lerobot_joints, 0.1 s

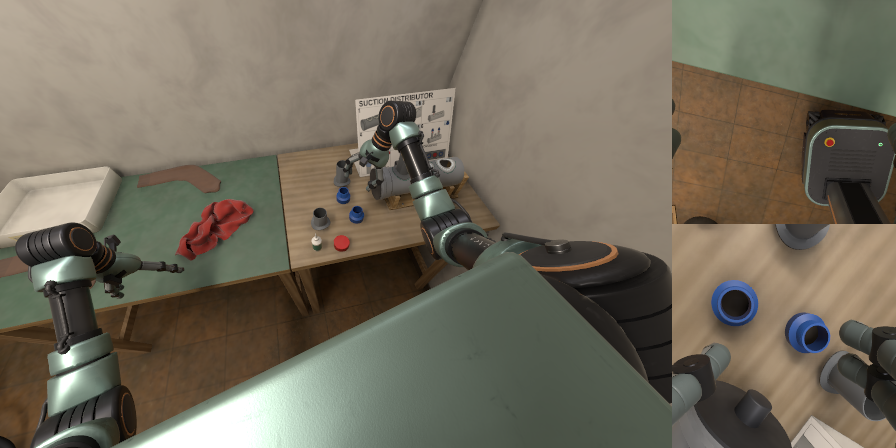R joints 32 23 84 41 -108 -27, 578 -320 172, 13 30 -95, 83 49 27, 67, tips 0 -42 145, 12 42 147, -12 42 147. L joints 20 21 96 22 -111 92, 520 350 120, 9 0 -100, 0 -100 0, 126, tips 0 75 145, 12 -74 147, -12 -74 147. Torso joints 815. Base. Head -24 56. Camera 119 -29 714, 51 -23 -83, -41 -91 0
{"right_j1.pos": 32.0, "right_j2.pos": 23.4, "right_j3.pos": 83.8, "right_j4.pos": 41.0, "right_j5.pos": -108.4, "right_j6.pos": -27.4, "right_grip.pos": 53, "right_thumb_x.pos": 0.0, "right_thumb_y.pos": -42.4, "right_thumb_z.pos": 144.9, "right_index_x.pos": 11.5, "right_index_y.pos": 41.7, "right_index_z.pos": 146.6, "right_middle_x.pos": -11.5, "right_middle_y.pos": 42.0, "right_middle_z.pos": 146.7, "left_j1.pos": 19.9, "left_j2.pos": 20.9, "left_j3.pos": 96.2, "left_j4.pos": 21.5, "left_j5.pos": -110.6, "left_j6.pos": 92.3, "left_grip.pos": 100, "left_thumb_x.pos": 0.0, "left_thumb_y.pos": 75.1, "left_thumb_z.pos": 145.4, "left_index_x.pos": 11.5, "left_index_y.pos": -74.1, "left_index_z.pos": 146.5, "left_middle_x.pos": -11.5, "left_middle_y.pos": -74.1, "left_middle_z.pos": 146.5, "t1.pos": 814.7, "forward.pos": 0.0, "left.pos": 0.0, "turn_left.pos": 0.0, "pan.pos": -24.1, "tilt.pos": 56.2}

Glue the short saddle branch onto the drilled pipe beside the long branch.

{"right_j1.pos": 36.2, "right_j2.pos": 17.0, "right_j3.pos": 72.0, "right_j4.pos": 40.1, "right_j5.pos": -109.0, "right_j6.pos": -24.3, "right_grip.pos": 54, "right_thumb_x.pos": 0.0, "right_thumb_y.pos": -42.6, "right_thumb_z.pos": 144.9, "right_index_x.pos": 11.5, "right_index_y.pos": 42.1, "right_index_z.pos": 146.6, "right_middle_x.pos": -11.5, "right_middle_y.pos": 43.0, "right_middle_z.pos": 146.7, "left_j1.pos": 19.9, "left_j2.pos": 20.9, "left_j3.pos": 96.2, "left_j4.pos": 21.7, "left_j5.pos": -110.6, "left_j6.pos": 92.3, "left_grip.pos": 100, "left_thumb_x.pos": 0.0, "left_thumb_y.pos": 75.2, "left_thumb_z.pos": 145.4, "left_index_x.pos": 11.5, "left_index_y.pos": -74.1, "left_index_z.pos": 146.5, "left_middle_x.pos": -11.5, "left_middle_y.pos": -74.1, "left_middle_z.pos": 146.5, "t1.pos": 814.7, "forward.pos": 0.1, "left.pos": 0.0, "turn_left.pos": 0.0, "pan.pos": -24.1, "tilt.pos": 56.2}
